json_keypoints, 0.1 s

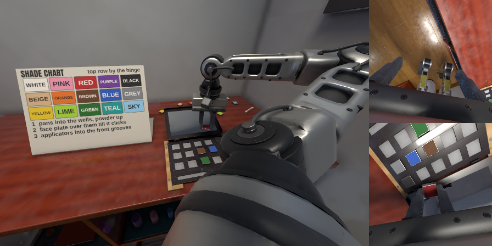R 203 -453 75, 0 -1 -100, 90 44 0, 27. L 442 147 253, 0 0 -100, 0 -100 0, 110. Base. Head -60 34. Camera 84 -77 350, 41 -72 -57, -87 -50 0
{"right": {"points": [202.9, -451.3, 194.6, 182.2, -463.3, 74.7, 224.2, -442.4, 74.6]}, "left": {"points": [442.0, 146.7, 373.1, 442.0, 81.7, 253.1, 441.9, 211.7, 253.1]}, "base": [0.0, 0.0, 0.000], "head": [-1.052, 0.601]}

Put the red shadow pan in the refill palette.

{"right": {"points": [212.2, -419.6, 176.6, 204.2, -426.2, 56.7, 220.2, -414.2, 56.6]}, "left": {"points": [441.9, 146.7, 373.3, 442.0, 81.6, 253.3, 442.0, 211.6, 253.2]}, "head": [-1.050, 0.600]}
